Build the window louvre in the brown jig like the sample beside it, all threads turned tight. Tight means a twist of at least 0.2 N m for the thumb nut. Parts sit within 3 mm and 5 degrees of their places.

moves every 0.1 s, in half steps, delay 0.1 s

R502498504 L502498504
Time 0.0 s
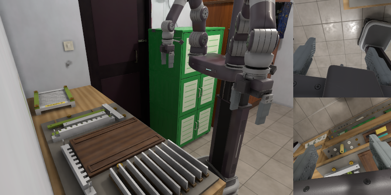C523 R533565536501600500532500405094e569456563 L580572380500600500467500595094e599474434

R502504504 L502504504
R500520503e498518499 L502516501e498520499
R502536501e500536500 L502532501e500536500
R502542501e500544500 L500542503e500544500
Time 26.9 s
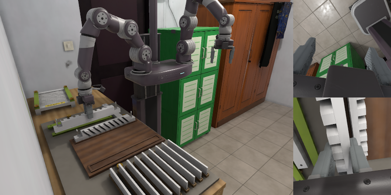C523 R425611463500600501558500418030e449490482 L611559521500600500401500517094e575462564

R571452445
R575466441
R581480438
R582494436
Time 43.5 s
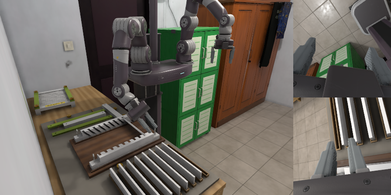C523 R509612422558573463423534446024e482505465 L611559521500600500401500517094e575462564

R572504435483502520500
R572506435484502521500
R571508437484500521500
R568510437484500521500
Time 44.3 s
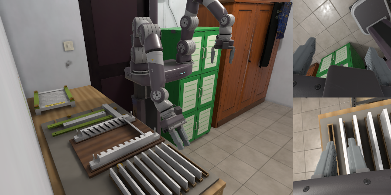C523 R536616397538577449418502442024e504513464 L612559521500600500401500517094e575462564

hold
hold
hold
R499524502
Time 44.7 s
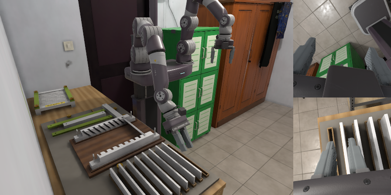C523 R537616395537577448418500442024e505514464 L611559521500600500401500517094e575462564

R499550502
R499564502
R500564503
R499550504
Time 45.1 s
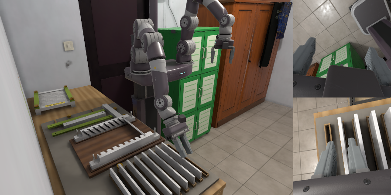C523 R537625395537577448418500442024e506523462 L612559521500600500401500517094e575462564

R499530504
R497514503
hold
hold
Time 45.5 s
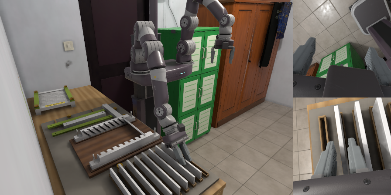C523 R537633395537577448418500442024e506530461 L611559521500600500401500517094e575462564

hold
R500498503500500500476
hold
hold
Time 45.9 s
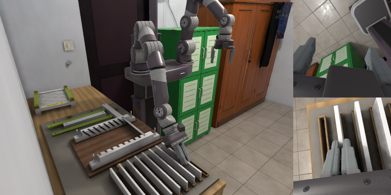C523 R537633396537577448418500442007e506530461 L611559521500600500401500517094e575462564

hold
R499486502
R499464502
R502446501
R500436503
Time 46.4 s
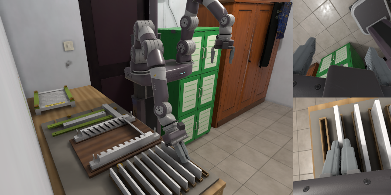C523 R537628395537577448418500442007e506524462 L611559521500600500401500517094e575462564

R485440514503500497500
R457454534508500488500
R434464549512500484500
R423466555514500481500
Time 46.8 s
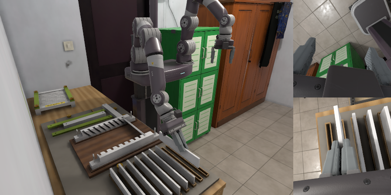C523 R531617400541577450418506443007e499512464 L612560521500600500401500517094e575462564

R420468558514500481500
R422474559516500479500
R422480562516500479500
R419488562516498479500
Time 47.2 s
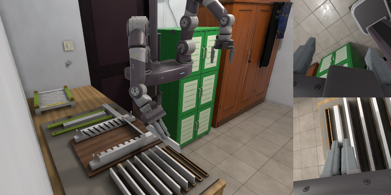C523 R516611411550575457420522444007e488505465 L611559521500600500401500517094e575462564

R418494561516498479500
R418500561516500479500
R419504562516500479500
R419506562516500479500
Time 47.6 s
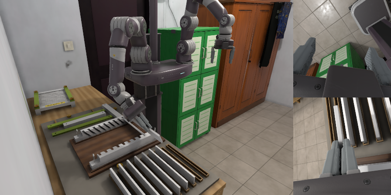C523 R498609424562570465425540447007e471504467 L611559521500600500401500517094e575462564

R419506562516500479500
R419510562516500479500
R430510553514498483500
R448508542510498488500
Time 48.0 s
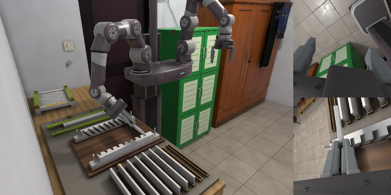C523 R478611438574562473434559454007e449512472 L611559521500600500401500517094e575462564

R468504528507500492500
R487502512504500495500
R499500504
hold
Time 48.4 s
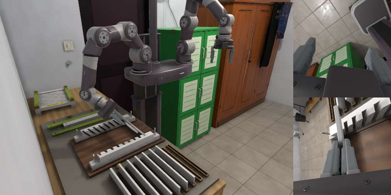C523 R472612442577559476437564456007e444514473 L611559521500600500401500517094e575462564

hold
R503516503
R505532504
R506530505
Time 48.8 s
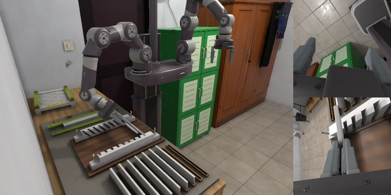C523 R472614442577559476437564456007e444515473 L611559521500600500401500517094e575462564

R508522507500500503500
R509514508
R509510508
R506504505
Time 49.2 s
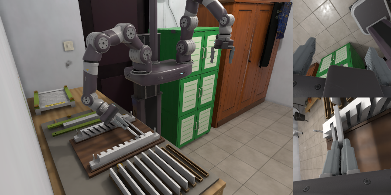C523 R474620444577559476437564456007e444520472 L611559521500600500401500517094e575462564

hold
hold
R508508507
R515516510
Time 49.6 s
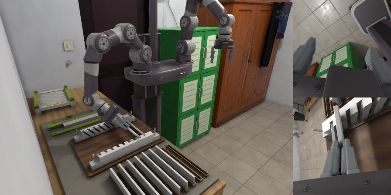C523 R474620444577559476437564456007e444521472 L611559521500600500401500517094e575462564

R516520512
R517522514
R517522514
R516520512
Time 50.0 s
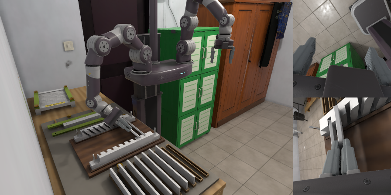C523 R477625446577559476437564456007e444524471 L611559521500600500401500517094e575462564

R515518510
R511514509
R506506505
hold
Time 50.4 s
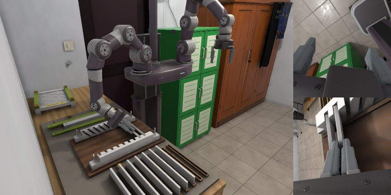C523 R481629448577559476437564456007e444528471 L611559521500600500401500517094e575462564

hold
hold
R500500503500500500510
R500500503500500500506
R500496500
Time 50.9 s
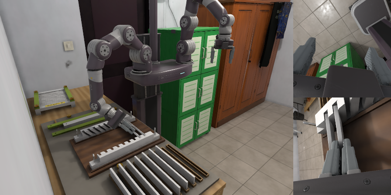C523 R480630448577559476437564456017e444528471 L611559521500600500401500517094e575462564

R491482495
R482470487
R475460483
R479456479499500502500
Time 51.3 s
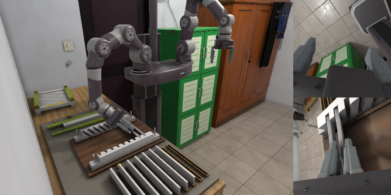C523 R478625446577559476437564456013e444523472 L611559521500600500401500517094e575462564

R509460465493500508500
R543466450490500515500
R564466442487500518500
R569466438487500518511
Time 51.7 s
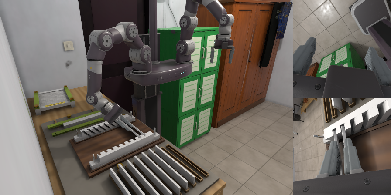C523 R481617437572564473432556453013e454513468 L611559521500600500401500517094e575462564

R568472437486500519500
R566478436484500518500
R568486434484500518500
R568494434484500521500
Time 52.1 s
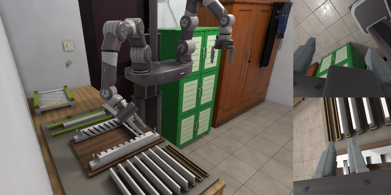C523 R496612423562571466425541448024e471506464 L611559521500600500401500517094e575462564

R569498436484500521500
R571500434483502520500
R571504434483502520500
R568508434484500521500
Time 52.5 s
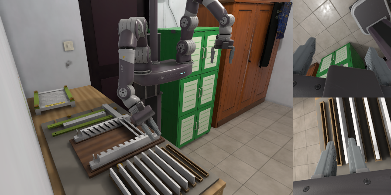C523 R512612408551575458420522444024e487507462 L611559521500600500401500517094e575462564

R566510436484500521500
R564510439484500518500
R553510451487500515500
R537506466491502511500
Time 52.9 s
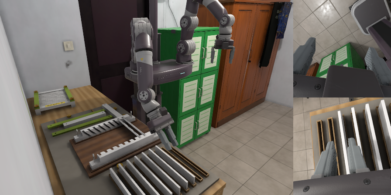C523 R524615395541577451419506442024e497512460 L611559521500600500401500517094e575462564

R517500483495502506500
R504498495
hold
hold
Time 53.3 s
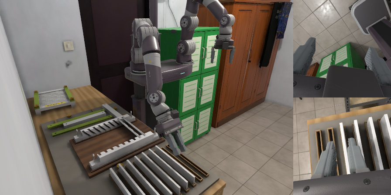C523 R529615390536577447418500443024e501515460 L611559521500600500401500517094e575462564

hold
hold
R499524502
R499552502
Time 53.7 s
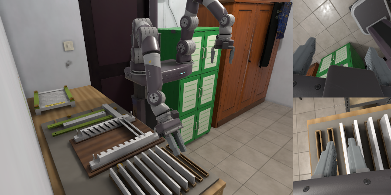C523 R529616390536577447418500443024e501515460 L611559521500600500401500517094e575462564

R499564502
R499564502
R500548503
R499530504
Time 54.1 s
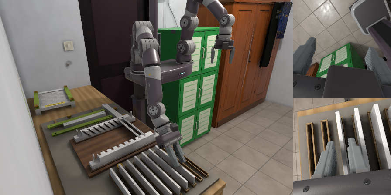C523 R529630390536577448418500443024e501527458 L611559521500600500401500517094e575462564

R500512503
hold
R499498502
hold
R500498503500500500476
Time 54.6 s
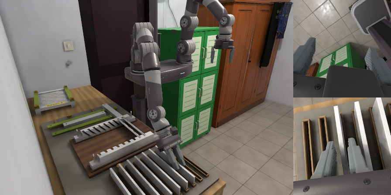C523 R529633390536577448418500443024e501531457 L611559521500600500401500517094e575462564

hold
hold
hold
R499494502
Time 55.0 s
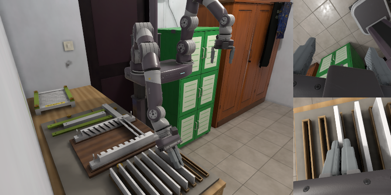C523 R529633390536577448418500443007e501531458 L611559521500600500401500517094e575462564

R499476502
R500454500
R500442503
R496436507
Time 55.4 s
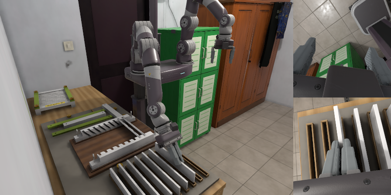C523 R529625390536577447418500443007e501524459 L611559521500600500401500517094e575462564

R472444523507500492500
R444458544510500485500
R429466555513498482500
R425466559514498481500
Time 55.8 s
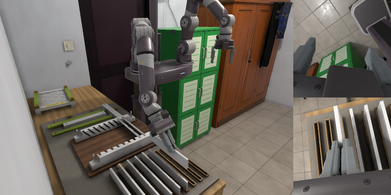C523 R519615398543576452418510443007e493512461 L611559521500600500401500517094e575462564

R423470561516500479500
R422478562516500479500
R422484562516500479500
R422490562516500479500
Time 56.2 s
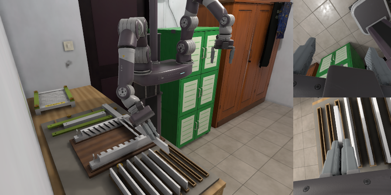C523 R504610409553574459421526445007e481506463 L611559521500600500401500517094e575462564

R421496564516498479500
R420502565516498479500
R421506564516500479500
R421506564516500479500
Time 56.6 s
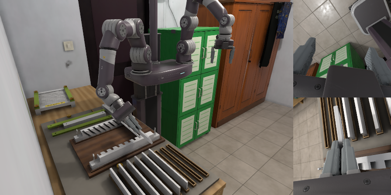C523 R485610424566567468428547449007e460508466 L611559521500600500401500517094e575462564

R421508564516500479500
R425510559514500481500
R440508548513500485500
R457506537509500489500
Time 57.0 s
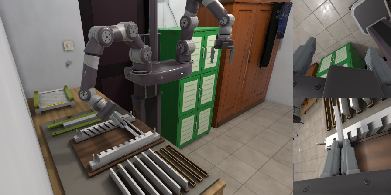C523 R471611435575561473435560454007e448513470 L611559521500600500401500517094e575462564

R479504521
R493500508501498498500
hold
hold
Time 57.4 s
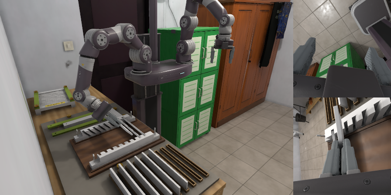C523 R466612438577559476437564456007e442516472 L611559521500600500401500517094e575462564

hold
hold
R503516503
R506534505
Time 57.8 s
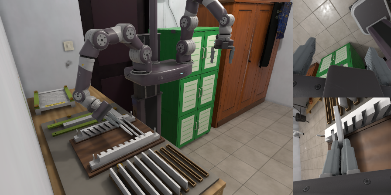C523 R466614438577559476438564456007e442518472 L611559521500600500401500517094e575462564

R509532505500502500500
R508520507
R509514508
R509510508
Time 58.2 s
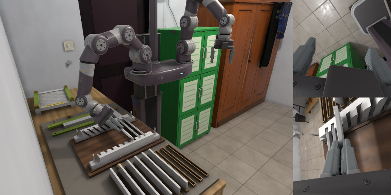C523 R468619439577559475437564456007e441522471 L611559521500600500401500517094e575462564

R506504505
hold
hold
R508508507
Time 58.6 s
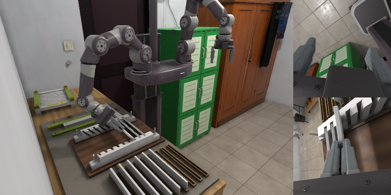C523 R468620439577558475437564456007e441522471 L611559521500600500401500517094e575462564

R515516510
R516520512
R515522513
R515522513
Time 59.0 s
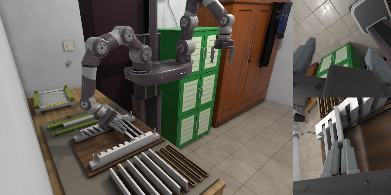C523 R472625442577558475437564456007e441526471 L611559521500600500401500517094e575462564

R516520512
R515518510
R511514509
R506506505
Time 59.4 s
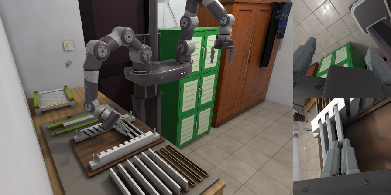C523 R475629444577558475437564456007e442529471 L611559521500600500401500517094e575462564

hold
hold
R502500501499500502510
R502500501499500502506
hold
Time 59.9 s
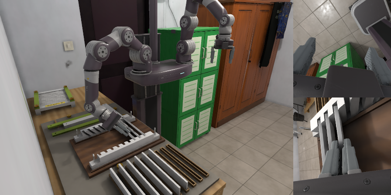C523 R475629444577559475437564456017e442529470 L611559521500600500401500517094e575462564

R502498501500500500500
R496490499
R487476491
R476464485
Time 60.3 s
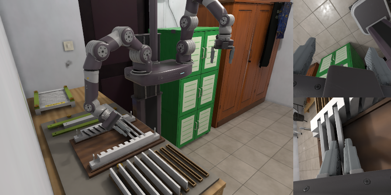C523 R473627443577559475437564456013e442527471 L611559521500600500401500517094e575462564

R473456482
R492456472497500503500
R527462457492500512500
R554466444488500516500
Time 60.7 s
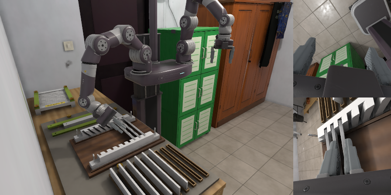C523 R472619436574562474434560455013e446519469 L611559521500600500401500517094e575462564

R564468439487500518500
R565470437486500519511
R565476434486500519500
R565482434484500518500
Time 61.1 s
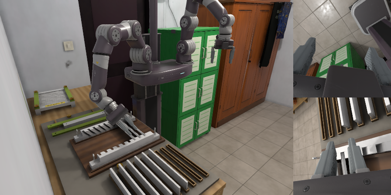C523 R484613423566568469427547450024e457511465 L611559521500600500401500517094e575462564

R566488433483500520500
R567496431484500521500
R567500431484500521500
R566504433484500521500
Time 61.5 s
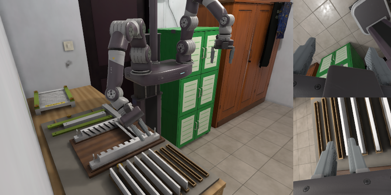C523 R501612406554574460421527445024e477508460 L611559521500600500401500517094e575462564

R566506433484500521500
R566510433484502521500
R565510434483502520500
R557508444486500517500
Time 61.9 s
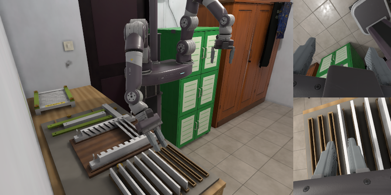C523 R515614391542577452418509443024e491512457 L611559521500600500401500517094e575462564

R544508459490500515500
R526504473492500509500
R509500489
hold
